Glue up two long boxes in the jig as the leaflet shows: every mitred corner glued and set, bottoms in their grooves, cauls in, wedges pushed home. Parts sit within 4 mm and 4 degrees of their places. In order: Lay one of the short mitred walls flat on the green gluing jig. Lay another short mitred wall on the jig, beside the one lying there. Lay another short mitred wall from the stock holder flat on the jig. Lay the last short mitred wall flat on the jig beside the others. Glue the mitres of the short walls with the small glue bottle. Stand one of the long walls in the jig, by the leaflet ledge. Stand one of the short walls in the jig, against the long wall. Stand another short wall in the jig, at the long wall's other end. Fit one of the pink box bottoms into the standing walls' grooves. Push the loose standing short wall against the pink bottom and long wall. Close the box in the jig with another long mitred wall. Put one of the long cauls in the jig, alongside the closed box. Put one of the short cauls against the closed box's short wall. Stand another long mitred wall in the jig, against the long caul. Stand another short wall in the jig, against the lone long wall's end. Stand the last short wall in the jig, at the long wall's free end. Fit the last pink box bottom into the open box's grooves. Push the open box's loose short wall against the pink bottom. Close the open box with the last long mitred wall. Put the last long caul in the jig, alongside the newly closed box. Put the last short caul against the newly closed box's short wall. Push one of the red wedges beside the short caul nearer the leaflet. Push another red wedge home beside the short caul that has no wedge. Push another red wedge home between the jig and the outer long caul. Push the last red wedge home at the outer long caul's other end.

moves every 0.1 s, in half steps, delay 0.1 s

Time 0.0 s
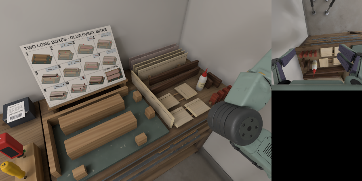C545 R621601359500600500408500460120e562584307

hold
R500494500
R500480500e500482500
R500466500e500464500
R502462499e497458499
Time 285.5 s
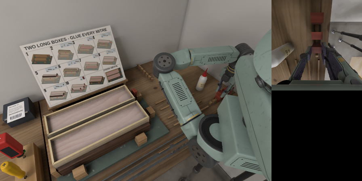C545 R618652400500600501549501413029e528599388

hold
R496454500
R488414496
R458408487
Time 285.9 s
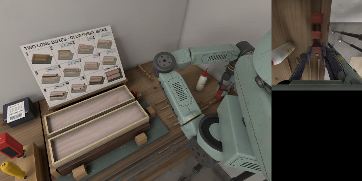C545 R617643400500600501549501413029e528595387

R427436478498500501500e440490462
R401466473e417510453
R391484470e408522446
R388494467
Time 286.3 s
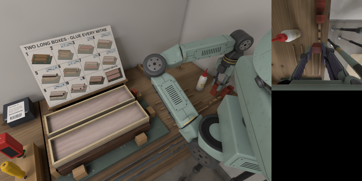C545 R596634394501600501549500413029e513596377

R388496467
R386496468e410518415
R389494469e416502396
R390494466e423490378
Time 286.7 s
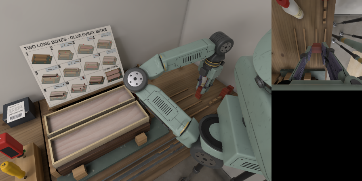C545 R576633389501600501549500413029e495600360

R387494465e432502377
R388494467e443504374
R386496468e455500365
R389496469e470486355
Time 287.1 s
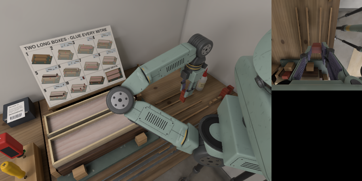C545 R553632382501600500549500413029e482600334

R388494467e482490357
R388494467e494492365
R391494468e503496378
R394494471e510494390
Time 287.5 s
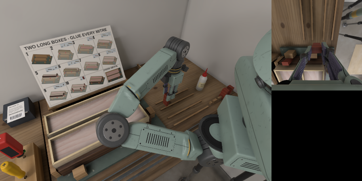C545 R530631375501600500549500413029e480599306

R405496473e520486404
R435496483e518484437
R468498491
hold
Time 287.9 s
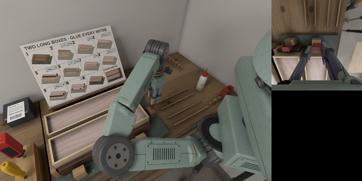C545 R517630371500600500549500413029e483597292

hold
R500500500
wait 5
R500516500
R497532499
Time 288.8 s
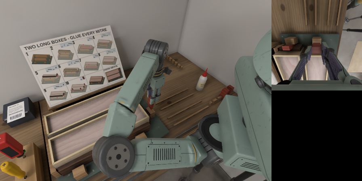C545 R516631371500600500549500413029e483598292

R490528496
R483512490
R480504488e504504477
R482506488e509494475
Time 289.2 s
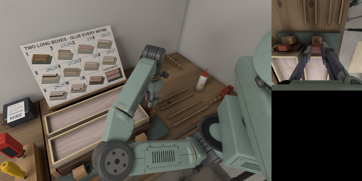C545 R514635369500600500549500413029e482601289

R488524492e511490474
R495542498e505500481
R498540501e500508489
R500526500
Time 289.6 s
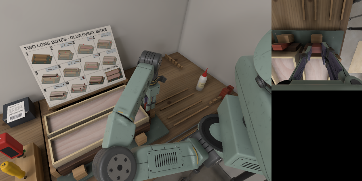C545 R512641369500600500549500413029e484600285

R499518498
R500514500
R500510500
hold
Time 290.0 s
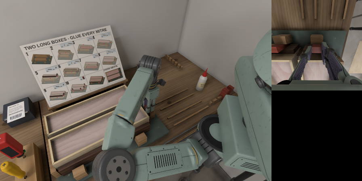C545 R512644368500600500549500413029e483601285

hold
hold
hold
R500500500501500497510
R500500500501500497509
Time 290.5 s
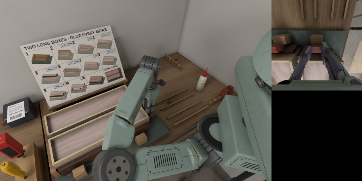C545 R512645368500600500549500413032e483602285

hold
hold
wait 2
R500502500
R498504501500500500477
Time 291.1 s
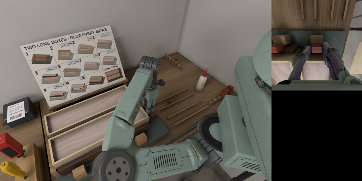C545 R512645368501600500549500413038e483602284

hold
R500502500
hold
hold
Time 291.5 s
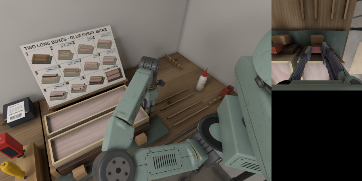C545 R512645368501600500549500413029e483602284

hold
hold
hold
R500454500
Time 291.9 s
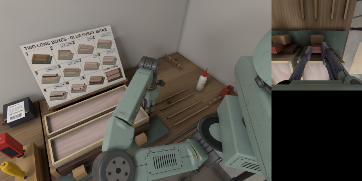C545 R512645368501600500549500413029e483602284

R499408498
R495380498
R486388493
R462404481
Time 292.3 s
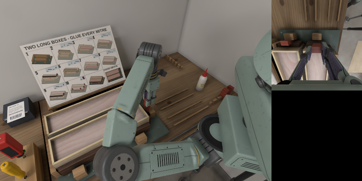C545 R510622367501600501549500413029e486594286

R438430464e516486474
R414458450e527488448
R403482446e528496441
R399492441e531494443
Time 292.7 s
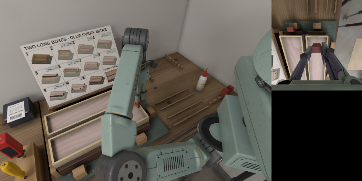C545 R495614359501600501549500413029e491592277

R395492441499500503500e524500452
R397492442e526494462
R397494442e524492469
R397494442e515498479
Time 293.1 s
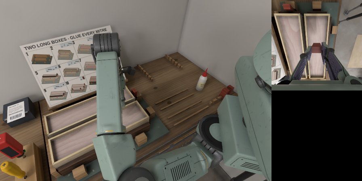C545 R474613347501600500549500413029e496591269

R397494442e502508488
R395494441e500504496
R397494442e503494501
R397494442e503488507
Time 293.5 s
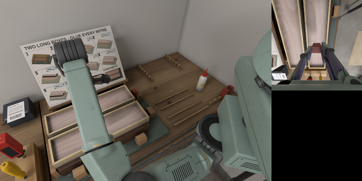C545 R450611333502600501549500413029e496592268

R395494441e498488516
R397494442e493488524
R397494442e487488533
R398494444e483488543
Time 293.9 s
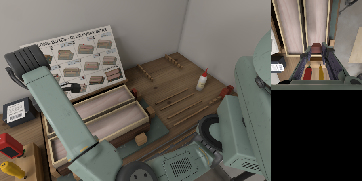C545 R432610323502600501549500413029e494590273

R399498446e478490554
R412526451
R429558462
R456588476
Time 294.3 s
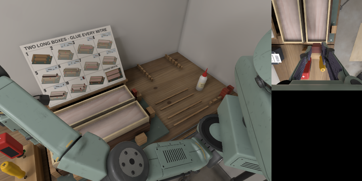C545 R415614313501600501549500413029e489591281

R482594492
R497570499
R501532502
hold
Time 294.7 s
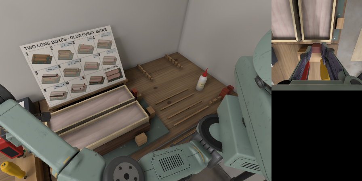C545 R412628312500600500549500413029e489598275

hold
hold
R500500500
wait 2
R503500503
R506500504
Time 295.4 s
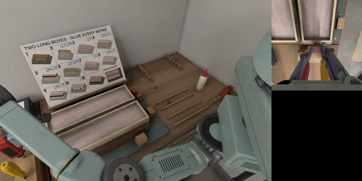C545 R413629312500600500549500413029e489598275

R509500505
R508500503
hold
hold
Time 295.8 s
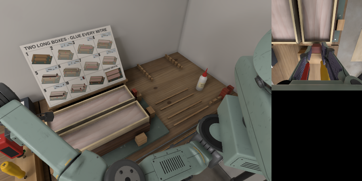C545 R414629313500600500549500413029e489598274

hold
R497474499
R503452501
R534452521
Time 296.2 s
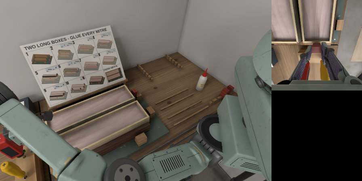C545 R414624313501600500549500413029e489596276

R570472541
R592484552
R596490552
R597494554
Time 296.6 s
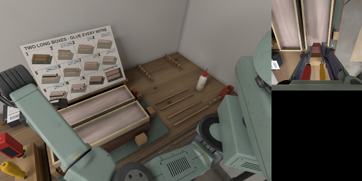C545 R430619322499600500549500413029e495592269

R598496556
R595496555
R597496554
R599496555e520478492
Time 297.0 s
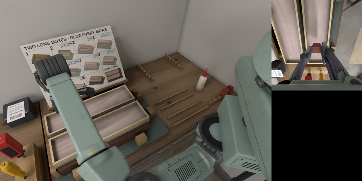C545 R450619333499600500549500413029e499590265

R597496554
R598496556
R598496558
R595498555501498497500e494494513
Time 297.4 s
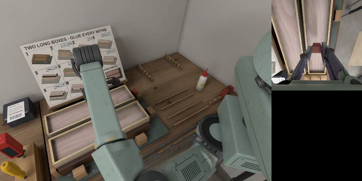C545 R470618345499600500549500413029e502585265

R595498555e482504520
R598498556e482500526
R598496556e474504536
R598496556e476496542
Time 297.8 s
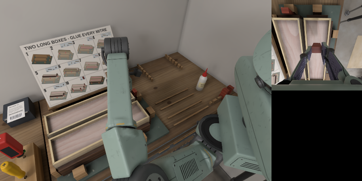C545 R492617357500600500550500413029e499585271

R595500555e474496549
R597508554e473496556
R589520551e465512559
R559550535e461532543
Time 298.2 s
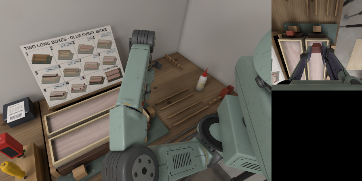C545 R508619367500600500550500413029e493584282

R529574519e467542520
R509560505
R503528501
hold
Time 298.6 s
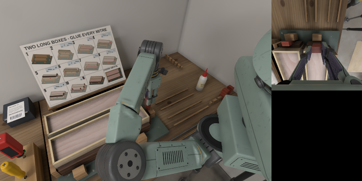C545 R512630369501600500550500413029e489590284

hold
hold
R500500500
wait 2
R499516498
R499532498501502502500
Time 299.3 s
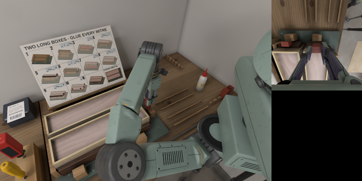C545 R512631369500600500550500413029e489590284

R499530498
R499518498
R499526498
R499542498
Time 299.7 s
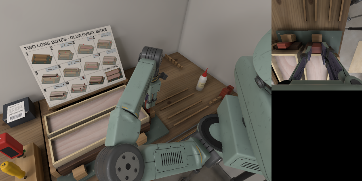C545 R512637368500600501549501413029e488593283

R498540501
R498526501
R500516500
R499512498
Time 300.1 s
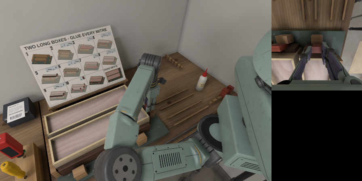C545 R512643368500600500549501413029e487595283

R500508500
R500504500
hold
hold
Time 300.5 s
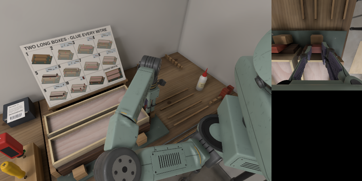C545 R512644368500600501549501413029e486596282

R500500500500500500510
R500500500500500500509
hold
hold
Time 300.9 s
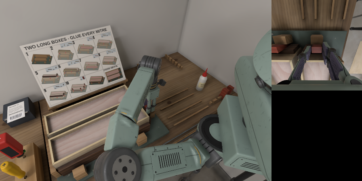C545 R512644368500600501549501413038e487596282

hold
hold
R505464502
R515432505500500500508
R547426516
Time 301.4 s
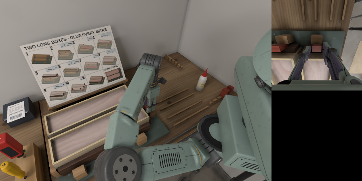C545 R513637369500600501549501413039e488593283

R579444525e497470562
R601470533e482488589
R611492536e477498606
R613508535e484498616
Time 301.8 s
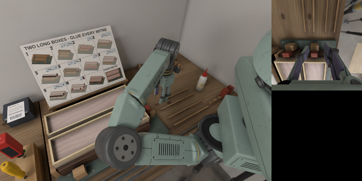C545 R535630376499600501549501413046e486588300

R613514535e491502624
R613518535e497512639
R615518536e510512644
R614518537e525510643
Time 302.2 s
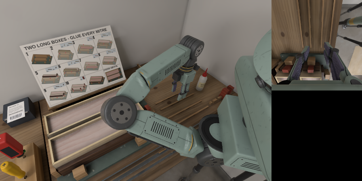C545 R557633383499600500549501413046e486589327

R615516536e539510642
R615516536e551510639
R612516537e561516633
R614518537e571524631
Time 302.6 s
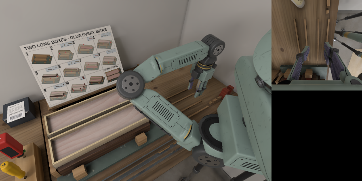C545 R580636390499600500549501413046e496590355

R614518537e581524618
R615518536e590506598
R614516537501500497500e593510588
R611516536e597518582
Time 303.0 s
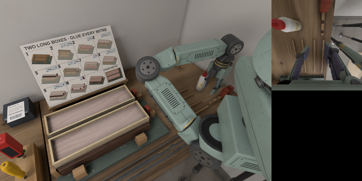C545 R601639397499600500549501413046e515593377

R611518536e600516572
R609518536
R599514532
R566510521
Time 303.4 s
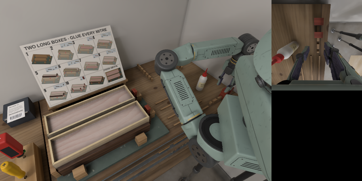C545 R623642403499600500549500413046e535594389

R530506512
R509504505
hold
hold
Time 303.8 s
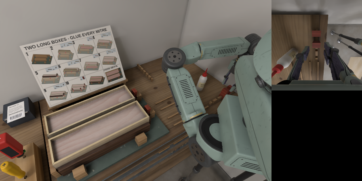C545 R627643405500600500549500413046e539595391

hold
hold
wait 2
R498516501
R499534503498500501500
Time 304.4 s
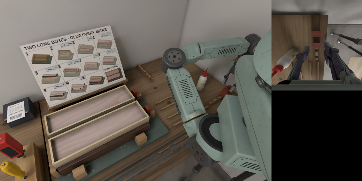C545 R627644405500600501549500413046e538595391

R499540503
R501534502
R500522500
R500510500
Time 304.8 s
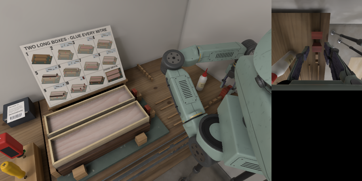C545 R627651405500600500549500413046e538598392

hold
hold
R500500500500500500469
hold
hold
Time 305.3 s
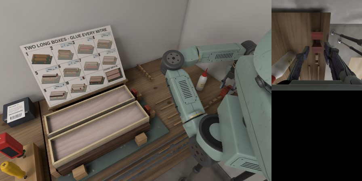C545 R627651405500600500549500413043e538598392

hold
hold
hold
hold
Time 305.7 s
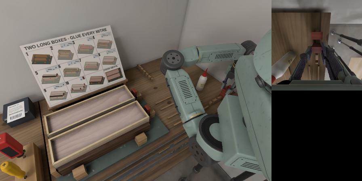C545 R627651405500600500549500413029e538598392

hold
hold
hold
R497460499
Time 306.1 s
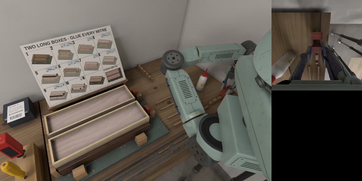C545 R627651405500600500549500413029e538598392

R491420495500502500500
R469404482502512499500
R444422466500522500500
R419452453500530500500
